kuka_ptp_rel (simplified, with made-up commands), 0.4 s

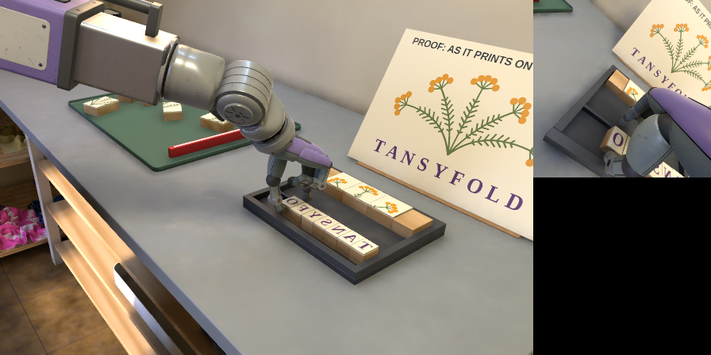R joints 40 74 84 31 -49 -56, 575 -337 36, -1 -1 -100, 100 0 -1, 22, tips 15 17 121, 15 75 123, 7 33 75, -8 29 69, -17 31 60. Torso joints 710. Base. Camera 99 -868 443, 55 70 -46, 79 -61 2

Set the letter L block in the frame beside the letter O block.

PTP_REL {A1 -0.04, A2 0.59, A3 -2.4, A4 -0.28, A5 -0.49, A6 0.44}
GRIP(22.2)
SET_thumb({thumb_x -0.1, thumb_y 3.0, thumb_z 0.6})
SET_middle({middle_x 0.1, middle_y 0.7, middle_z 2.8})
SET_ring({ring_x 0.3, ring_y 0.8, ring_z 3.0})
SET_little({little_x -0.4, little_y -0.3, little_z 4.5})
